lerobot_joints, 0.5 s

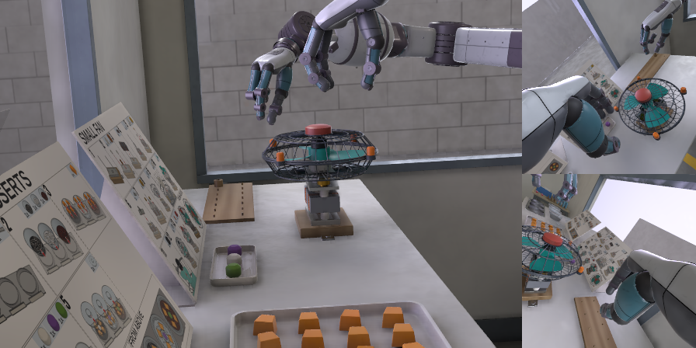R joints 132 70 -89 101 124 -46 -37, 774 -287 206, 18 29 -94, 52 79 34, 10, tips 22 37 153, 24 80 155, 8 54 93. L joints 151 48 -87 126 84 -77 61, 620 55 298, 1 -1 -100, -93 36 -1, 50, tips 21 -23 153, 33 -93 155, 9 -93 154. Torso joints 278. Base. Camera 707 1263 386, 5 -98 -20, -100 -4 -5
{"right_j1.pos": 131.9, "right_j2.pos": 69.9, "right_j3.pos": -88.5, "right_j4.pos": 100.6, "right_j5.pos": 123.6, "right_j6.pos": -46.5, "right_j7.pos": -36.6, "right_grip.pos": 8, "right_thumb_x.pos": 21.7, "right_thumb_y.pos": 36.8, "right_thumb_z.pos": 153.3, "right_index_x.pos": 23.5, "right_index_y.pos": 79.5, "right_index_z.pos": 154.7, "right_middle_x.pos": 8.3, "right_middle_y.pos": 54.1, "right_middle_z.pos": 93.0, "left_j1.pos": 151.1, "left_j2.pos": 48.0, "left_j3.pos": -87.5, "left_j4.pos": 126.5, "left_j5.pos": 83.7, "left_j6.pos": -77.1, "left_j7.pos": 61.1, "left_grip.pos": 42, "left_thumb_x.pos": 21.2, "left_thumb_y.pos": -22.6, "left_thumb_z.pos": 152.8, "left_index_x.pos": 33.5, "left_index_y.pos": -93.4, "left_index_z.pos": 154.8, "left_middle_x.pos": 8.6, "left_middle_y.pos": -93.3, "left_middle_z.pos": 154.4, "t1.pos": 277.8, "forward.pos": 0.0, "left.pos": 0.0, "turn_left.pos": 0.0}

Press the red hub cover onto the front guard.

{"right_j1.pos": 131.9, "right_j2.pos": 69.9, "right_j3.pos": -88.6, "right_j4.pos": 100.7, "right_j5.pos": 123.5, "right_j6.pos": -46.5, "right_j7.pos": -36.5, "right_grip.pos": 8, "right_thumb_x.pos": 21.7, "right_thumb_y.pos": 37.0, "right_thumb_z.pos": 153.2, "right_index_x.pos": 23.4, "right_index_y.pos": 79.3, "right_index_z.pos": 154.7, "right_middle_x.pos": 8.3, "right_middle_y.pos": 54.1, "right_middle_z.pos": 93.1, "left_j1.pos": 151.5, "left_j2.pos": 49.6, "left_j3.pos": -86.8, "left_j4.pos": 126.8, "left_j5.pos": 85.3, "left_j6.pos": -77.9, "left_j7.pos": 59.5, "left_grip.pos": 42, "left_thumb_x.pos": 21.7, "left_thumb_y.pos": -22.8, "left_thumb_z.pos": 152.9, "left_index_x.pos": 33.2, "left_index_y.pos": -93.2, "left_index_z.pos": 154.8, "left_middle_x.pos": 8.7, "left_middle_y.pos": -93.4, "left_middle_z.pos": 154.2, "t1.pos": 277.7, "forward.pos": 0.0, "left.pos": 0.1, "turn_left.pos": 0.0}
